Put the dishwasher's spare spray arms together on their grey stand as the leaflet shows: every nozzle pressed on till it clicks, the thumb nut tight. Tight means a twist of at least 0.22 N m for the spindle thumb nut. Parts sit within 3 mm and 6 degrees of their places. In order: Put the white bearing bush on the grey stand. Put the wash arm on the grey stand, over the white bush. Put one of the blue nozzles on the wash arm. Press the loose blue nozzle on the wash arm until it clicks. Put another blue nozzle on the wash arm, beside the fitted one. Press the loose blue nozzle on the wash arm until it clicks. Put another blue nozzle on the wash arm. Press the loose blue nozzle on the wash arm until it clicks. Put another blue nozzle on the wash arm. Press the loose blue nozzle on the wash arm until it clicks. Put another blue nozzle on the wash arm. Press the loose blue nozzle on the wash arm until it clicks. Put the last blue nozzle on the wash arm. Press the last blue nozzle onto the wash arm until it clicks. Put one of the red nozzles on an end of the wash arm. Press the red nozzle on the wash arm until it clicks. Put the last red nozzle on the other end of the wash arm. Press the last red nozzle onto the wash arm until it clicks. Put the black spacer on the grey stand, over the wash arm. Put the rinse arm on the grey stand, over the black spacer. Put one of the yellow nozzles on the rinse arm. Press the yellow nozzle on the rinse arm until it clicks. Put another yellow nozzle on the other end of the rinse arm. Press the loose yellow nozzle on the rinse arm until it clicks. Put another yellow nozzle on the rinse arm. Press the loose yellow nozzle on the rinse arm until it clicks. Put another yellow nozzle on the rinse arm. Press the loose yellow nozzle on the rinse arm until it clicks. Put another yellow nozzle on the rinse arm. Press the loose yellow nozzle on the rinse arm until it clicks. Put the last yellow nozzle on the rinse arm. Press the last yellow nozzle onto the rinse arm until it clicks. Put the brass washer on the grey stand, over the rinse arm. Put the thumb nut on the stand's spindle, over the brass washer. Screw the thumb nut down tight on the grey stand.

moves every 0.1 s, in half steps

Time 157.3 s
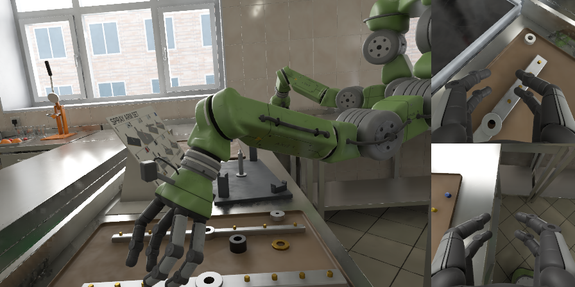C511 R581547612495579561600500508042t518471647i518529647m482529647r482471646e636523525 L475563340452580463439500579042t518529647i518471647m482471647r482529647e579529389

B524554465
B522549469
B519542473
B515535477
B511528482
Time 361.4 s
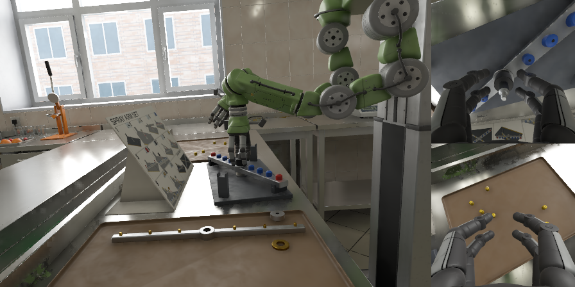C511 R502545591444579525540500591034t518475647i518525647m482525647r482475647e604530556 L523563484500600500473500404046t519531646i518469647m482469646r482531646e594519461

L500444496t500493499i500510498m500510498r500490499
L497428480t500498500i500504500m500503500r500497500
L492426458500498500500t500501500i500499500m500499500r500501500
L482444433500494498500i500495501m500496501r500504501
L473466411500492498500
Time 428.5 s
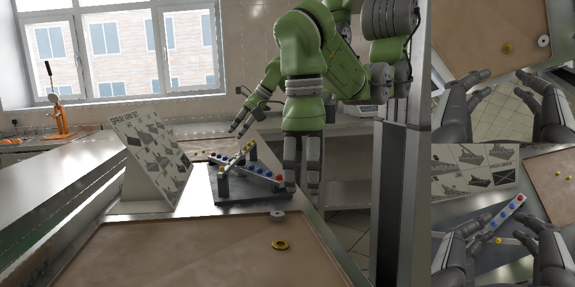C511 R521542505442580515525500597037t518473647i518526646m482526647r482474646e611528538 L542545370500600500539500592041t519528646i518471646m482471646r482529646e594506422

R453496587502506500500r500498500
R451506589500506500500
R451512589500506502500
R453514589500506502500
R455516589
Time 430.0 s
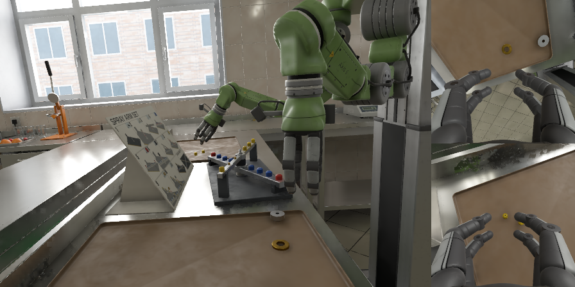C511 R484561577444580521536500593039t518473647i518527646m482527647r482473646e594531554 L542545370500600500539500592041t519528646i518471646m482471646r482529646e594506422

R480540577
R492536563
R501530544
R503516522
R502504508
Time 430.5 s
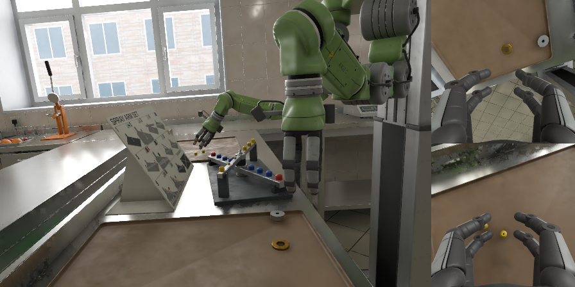C511 R482568589443580521535500594039t518473647i518527646m482527647r482473646e592532558 L542545371500600500539500592041t519528646i518471646m482471646r482529646e594506422

hold
R502500500500502500500
hold
hold
R502508500t500503500i500498500m500497500r500502500
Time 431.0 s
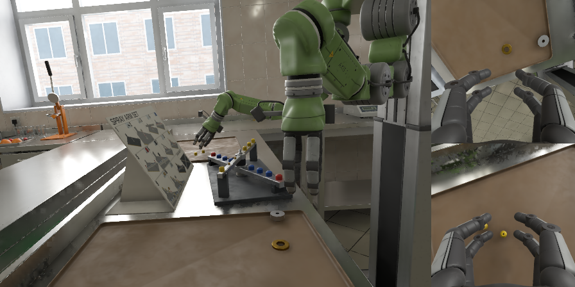C511 R482569589444580522536500593039t518473647i518527646m482527647r482473646e592532558 L542545370500600500539500592041t519528646i518471646m482471646r482529646e594506422

R502518500t500505500i500496500m500495500r500504500
R502522500r500504500
R502520502t500505500i500496500m500495500r500504500
R502514502t500505500i500496500m500495500r500504500
R502508502t500505500i500496500m500495500r500504500
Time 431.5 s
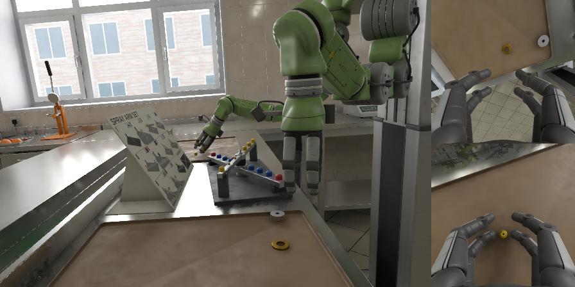C511 R482574589444580522536500593026t518480647i518522646m482520647r482478646e592533558 L542545370500600500539500592041t519528646i518471646m482471646r482529646e594506422

Rt500505500i500496500m500495500r500504500
Rt500505500i500496500m500495500r500504500
Rt500505500i500496500m500495500r500504500
Rt500505500i500496500m500495500r500504500
Rt500505500i500496500m500495500r500504500
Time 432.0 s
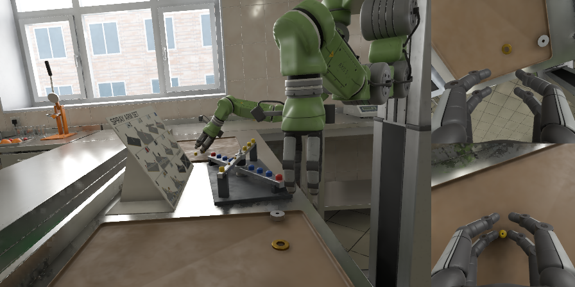C511 R482574589444580522536500593012t518488647i518516646m482514647r482484646e593533558 L542545370500600500539500592041t519528646i518471646m482471646r482529646e594506422

Rt500505500i500496500m500495500r500504500
Rt500505500i500496500m500499500r500499500
Rt500505500i500496500r500499500
Rt500504500i500496500
Ri500496500
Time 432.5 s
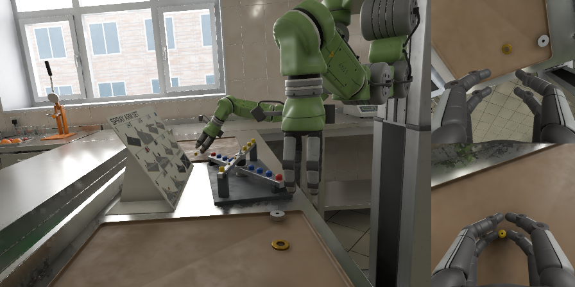C511 R482574589444580522536500593000t518495647i518511646m482513647r482483647e592533558 L542545370500600500539500592041t519528646i518471646m482471646r482529646e594506422

Ri500496500
R502494500i500495500
R506472494i500495500
R509448483i500499499m500498499r500502499
R516432463t500504498i500495497m500494497r500506498
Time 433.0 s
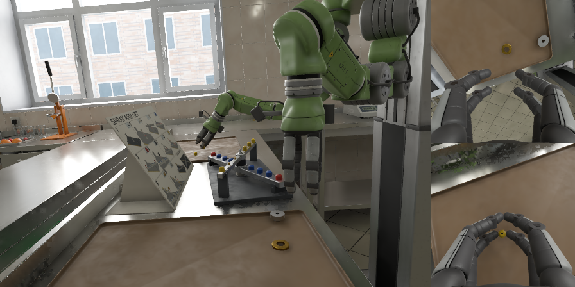C511 R484567586443580522536500593000t518495647i518508647m482512647r482483647e593532557 L542545371500600500539500592041t519528646i518471646m482471646r482529646e594506422

R523430443m500494498
R528434426i500495498
R529442418
R529452412
R529458408m500495498
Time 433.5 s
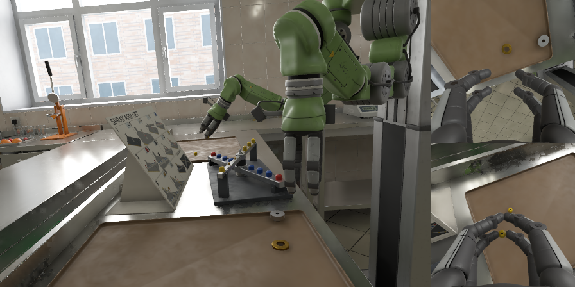C511 R491551565443579522536500593000t518496646i518508646m482511646r482484646e598531551 L542545370500600500539500592041t519528646i518471646m482471646r482529646e594506422

R531464404
R530470402
R532476402
R532478400
R532484400
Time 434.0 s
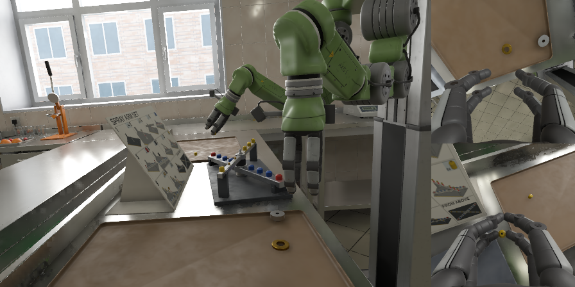C511 R499544538443579522536500593000t518496646i518508646m482511646r482484646e601529544 L542545370500600500539500592041t519528646i518471646m482471646r482529646e594506422

R530486400
R530490398i500496498
R530492400
R532496400
R534498400
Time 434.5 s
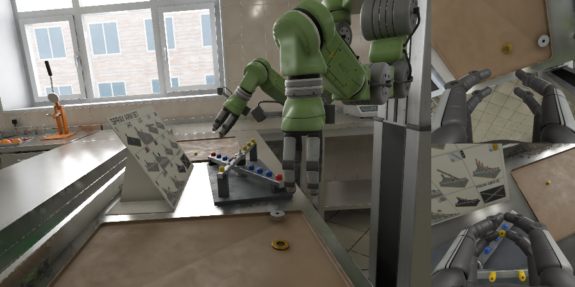C511 R507542510443579522536500593000t518496646i518508646m482511646r482484646e601526535 L542545370500600500539500592041t519528646i518471646m482471646r482529646e594506422

R534500400
R532502400
R530506402
R533508404t500503499
R533512408
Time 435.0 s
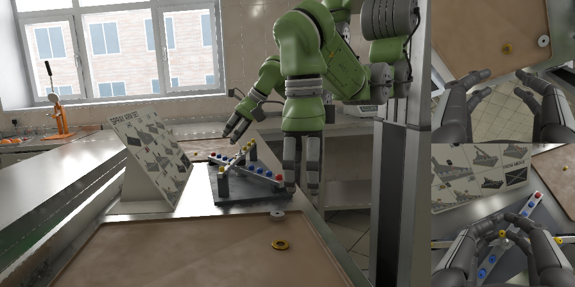C511 R516544482444579523537500593000t518496646i518508646m482511646r482484646e600523522 L542545370500600500539500592041t519528646i518471646m482471646r482529646e594506422

R529514416
R524514434t500502498
R519512453
R511506477
Ri500497499
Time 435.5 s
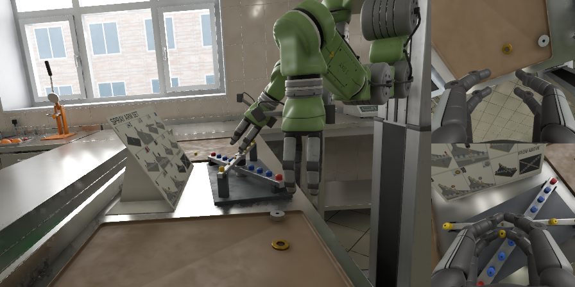C511 R520547468444580523537499593000t518495646i518508646m482511646r482484646e599521514 L542545370500600500539500592041t519528646i518471646m482471646r482529646e594506422

R502498502
hold
R498500504
R484502509
R475506513
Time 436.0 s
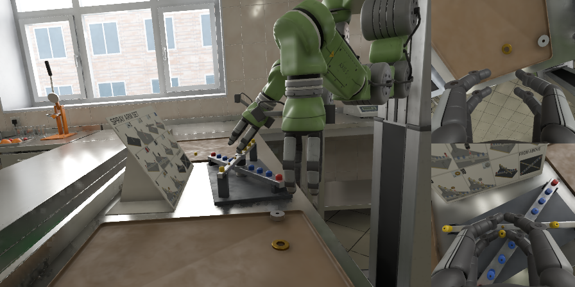C511 R518547469444580522536500593000t518495646i518508646m482511646r482484646e599521514 L542545370500600500539500592041t519528646i518471646m482471646r482529646e594506422

R477510513
R484510509
R494508506
R502508504
R504508502
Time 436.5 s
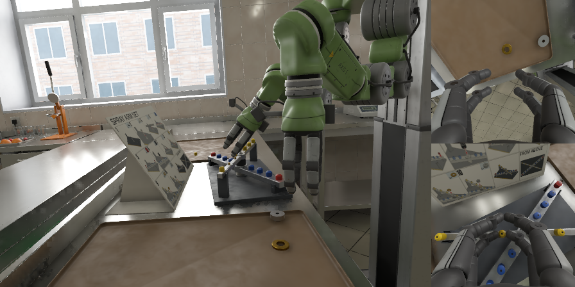C511 R515551471444580522536500593000t518495646i518508646m482511646r482484646e597522515 L542545370500600500539500592041t519528646i518471646m482471646r482529646e594506422

R502506500
hold
hold
Rt500503499
hold
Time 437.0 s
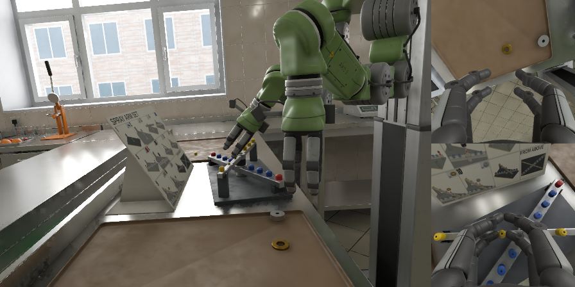C511 R515551471444580522536500593000t518495646i518508646m482511646r482484646e597522515 L542545370500600500539500592041t519528646i518471646m482471646r482529646e594506422

R502500502m500499499r500501499
Ri500496498m500503499r500497499
hold
Rt500503499m500503499r500497499
Rt500504499i500495499m500504500r500495500
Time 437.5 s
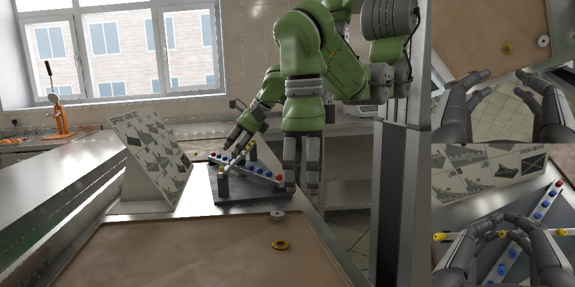C511 R515551471444580522536500593000t518495646i518508646m482514645r482481645e597522515 L542545370500600500539500592041t519528646i518471646m482471646r482529646e594506422

Rm500505501r500494501
Rm500505502
Ri500495498
hold
hold
R502478502
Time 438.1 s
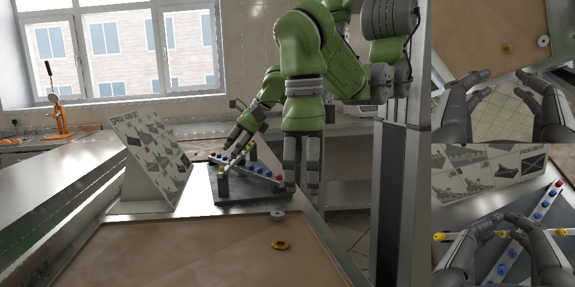C511 R515551471444580522536500593000t518496646i518508646m482519647r482476646e597522515 L542545370500600500539500592041t519528646i518471646m482471646r482529646e594506422

R502462502
R502472502
hold
hold
R502498502
Rt500500501i500498500m500496499r500502500
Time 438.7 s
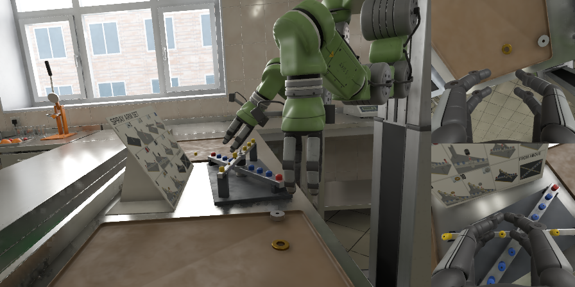C511 R515546471444580522536500593000t518496646i518508646m482519647r482476646e597520514 L542545370500600500539500592041t519528646i518471646m482471646r482529646e594506422

R502496500t500500501i500496500m500494499r500504500
R502496498t500501500m500494500
Rm500495500r500504500
R502502502m500496500r500504500
Rm500495500r500504500
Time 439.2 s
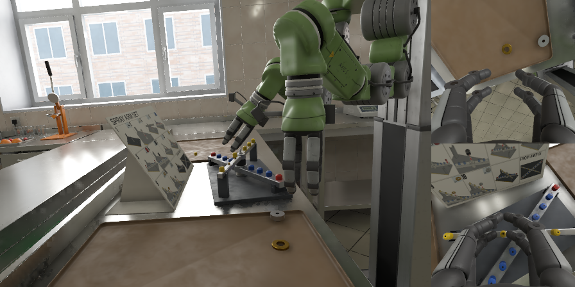C511 R515546470444580522536500593000t518494648i518508648m482512646r482481646e596520514 L542545370500600500539500592041t519528646i518471646m482471646r482529646e594506422

Rm500495500r500504500
R502500502m500495500r500504500
R502502502m500495500r500504500
R502502502m500496500r500504500
R502502502m500497500r500504500
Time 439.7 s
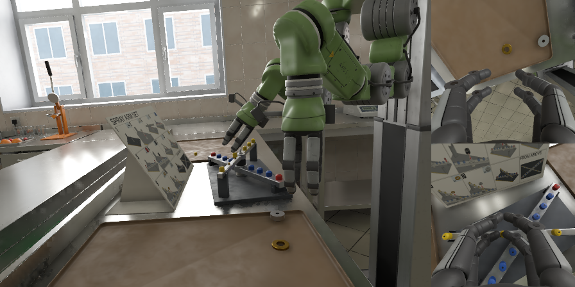C511 R515547470444580522536500593000t518494648i518508648m482506647r482486646e596520514 L542545370500600500539500592041t519528646i518471646m482471646r482529646e594506422

R502506502r500504500
R502512502r500504500
R502514504r500504500
R504514504r500504500
R504512502r500505500
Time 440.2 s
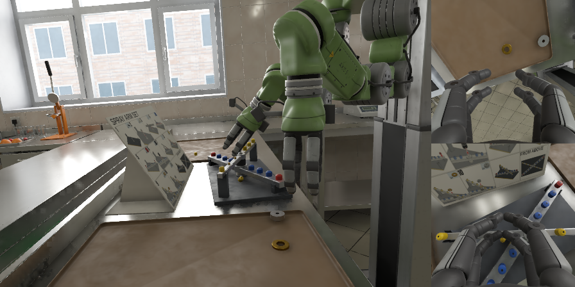C511 R515551470444580522536500593000t518494648i518508648m482505647r482491647e597522514 L542545370500600500539500592041t519528646i518471646m482471646r482529646e594506422

R502512500r500505500
R502510502t500504498i500494497m500495498r500503498
R502508502r500503498
R502508502i500493498m500494498r500503498
Rt500505498i500492497m500493498r500505498
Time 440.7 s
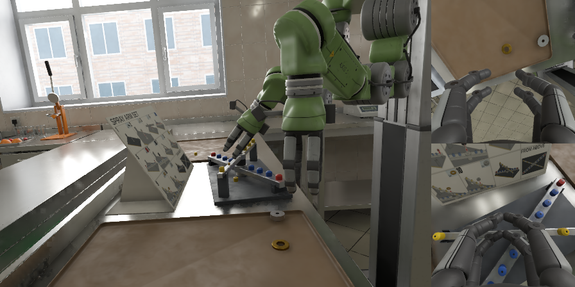C511 R515552470443580522536500593000t518495647i518507647m482504646r482493646e597522514 L542545371500600500539500592041t519528646i518471646m482471646r482529646e594506422

R502506502t500506498m500494498
hold
Rt500505498i500493497m500495498r500504498
Rr500503498
Ri500494497
Rt500504497m500495498
Rm500496498
Ri500494497r500503499
Rt500504498r500502499
R502502502
R502500502i500495498m500497499r500501499
Rt500503498
hold
R504500502
Rt500503498
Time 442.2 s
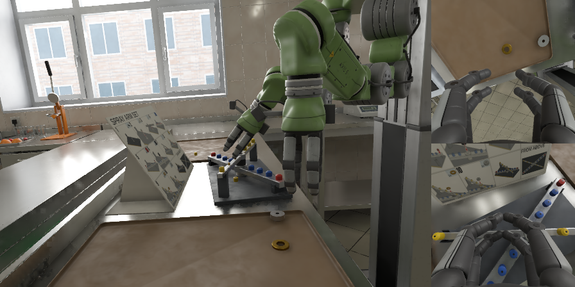C511 R515552470444580522536500593000t518494646i518507647m482505646r482491645e597522515 L542545370500600500539500592041t519528646i518471646m482471646r482529646e594506422

Rm500514501r500486501
Rt500504499m500510499
Ri500494498m500510499
Rm500512500
Rm500509501
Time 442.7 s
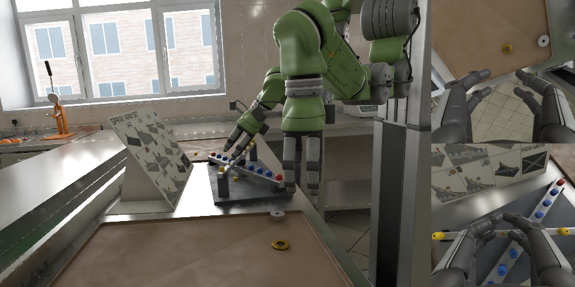C511 R515552470444580522536500593000t518494647i518507647m482518645r482478646e597522515 L542545370500600500539500592041t519528646i518471646m482471646r482529646e594506422

Rt500505498m500506501
Rm500502501
Ri500493497r500501500
Rm500499500
Rm500499500
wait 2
R502486502t500491500i500508500m500493500r500507500
R500474502t500485500i500514500m500499500r500501500
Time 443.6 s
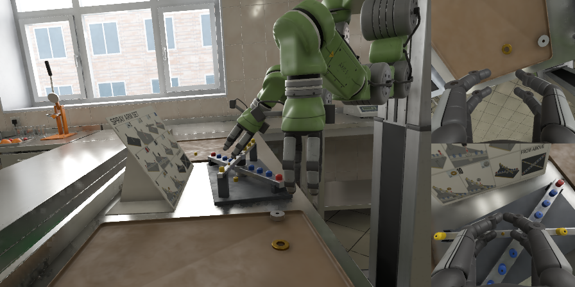C511 R515550470444580522536500593001t518491646i518508646m482519647r482481647e597522514 L542545370500600500539500592041t519528646i518471646m482471646r482529646e594506422

R490468507t500481500i500519500m500505500r500495500
R477470511t500484500i500517500m500510500r500490500
R461476518
R451484521
R457492519
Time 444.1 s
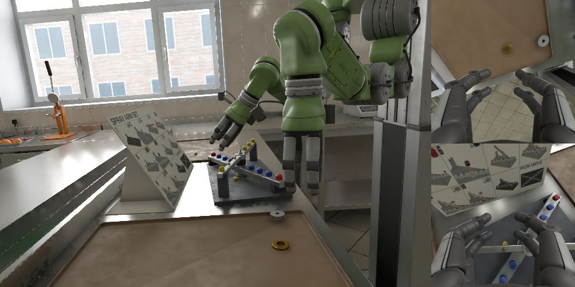C511 R505545474444580522536500593039t518472647i518528647m482528647r482472647e592518513 L542545370500600500539500592041t519528646i518471646m482471646r482529646e594506422

R469494516
R485496511
hold
hold
hold
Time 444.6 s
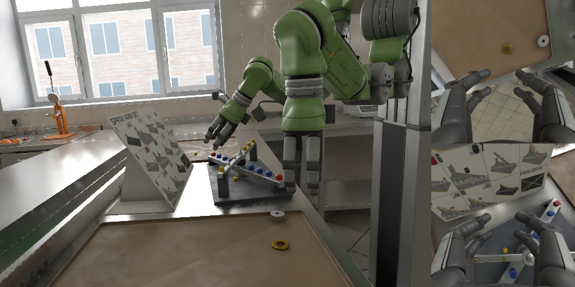C511 R502544475444580522536500593040t518472647i518528647m482528647r482472647e590517514 L542545370500600500539500592041t519528646i518471646m482471646r482529646e594506422

Rt500489500i500511500m500511500r500494500
Rt500472500i500519501m500519501
Ri500519501m500519501
Ri500519500m500519500r500497500
Ri500516499m500517499
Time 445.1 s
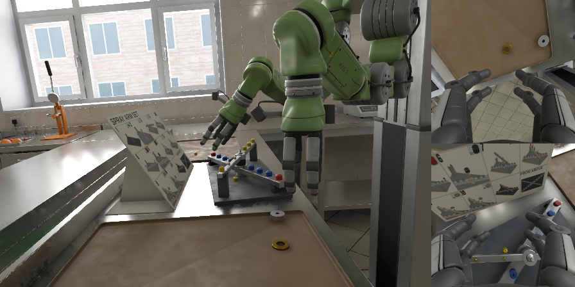C511 R502544475444580522536500593089t518445647i518550648m482550648r482466647e590517514 L542545370500600500539500592041t519528646i518471646m482471646r482529646e594506422

Ri500514499m500514499
Ri500510499m500510499
hold
hold
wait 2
R508496502498512492500
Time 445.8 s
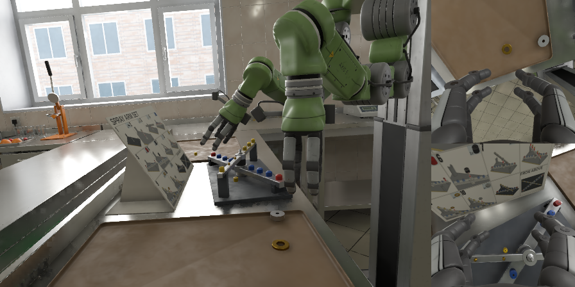C511 R502544475444580522536500593102t518444647i518562647m482562647r482466647e590517514 L542545370500600500539500592041t519528646i518471646m482471646r482529646e594506422

R512494503493524484500
R514492503491528482500
R514494505491530482500
R514494505491530482500
R514494505491528482500
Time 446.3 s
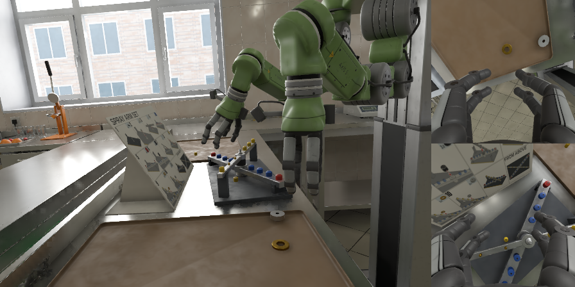C511 R506544476463589528559499581102t518444647i518562646m482562647r482466647e583509510 L542545370500600500539500592041t519528646i518471646m482471646r482529646e594506422

R516494505491528482500
R516496505491530482500
R514500505491530482500
R514500505491528482500
R514502505491528482500
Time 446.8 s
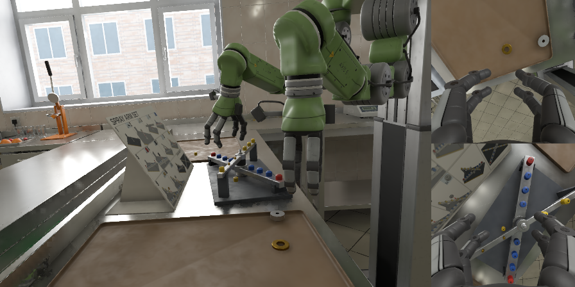C511 R510544476486595527578494562102t518444647i518562646m482562647r482466647e577501508 L542545370500600500539500592041t519528646i518471646m482471646r482529646e594506422

R514504505491528480500
R514504505491530480500
R514504505491530482500
R516506507491528482500
R516508507489528483500
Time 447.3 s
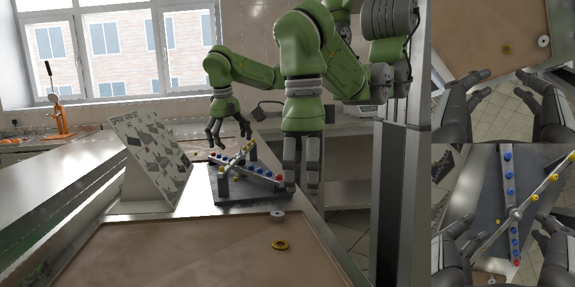C511 R514545477509598520590483539102t518444647i518562646m482562647r482466647e570496510 L542545370500600500539500592041t519528646i518471646m482471646r482529646e594506422

R516510507489530483500
R514510507491530482500
R514510507491528482500
R514514507491526484500
R512526505495516490500
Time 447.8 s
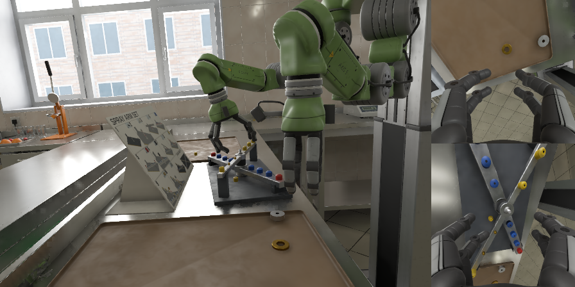C511 R518549478529596506594471516102t518444647i518562646m482562647r482466647e566496514 L542545370500600500539500592041t519528646i518471646m482471646r482529646e594506422

R508540504498506496500
R508548500
R512548499
R516544497
R518536497
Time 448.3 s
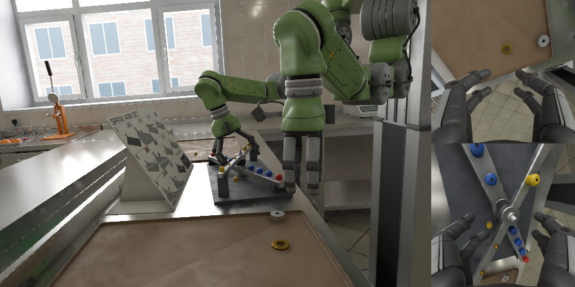C511 R520561477531595505594469514102t518444647i518562646m482562647r482466647e567506514 L542545370500600500539500592041t519528646i518471646m482471646r482529646e594506422

R522528497
R524520497
R518510497
R512504497
R508500500
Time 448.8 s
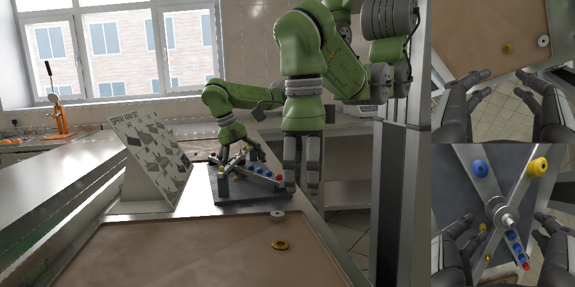C511 R524566476530595505594469514102t518444647i518562646m482562647r482466647e571511515 L542545370500600500539500592041t519528646i518471646m482471646r482529646e594506422

hold
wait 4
R504498504
hold
hold
hold
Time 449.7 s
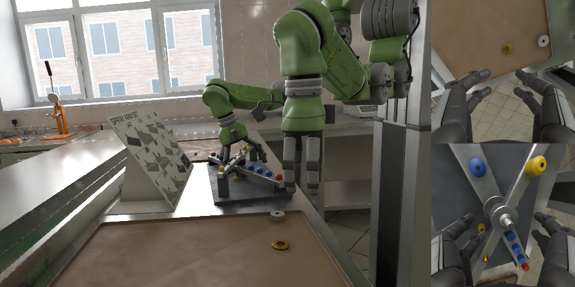C511 R525567476530595505594469514102t518444647i518562646m482562647r482466647e571512515 L542545370500600500539500592041t519528646i518471646m482471646r482529646e594506422

R500500506
R498504508
R498506506
R500506504e496496498
R502504502e498496498
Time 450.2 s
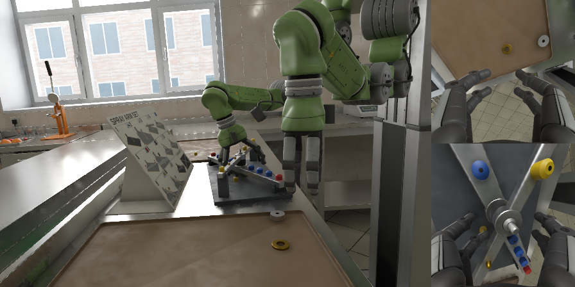C511 R524568476531595505594469514102t518444647i518562646m482562647r482466647e571512515 L542545370500600500539500592041t519528646i518471646m482471646r482529646e594506422

Re498498498
hold
Rr500499501
Rr500498501
Rr500497501
hold
R502502502r500496500
Rr500495500
Rr500494500
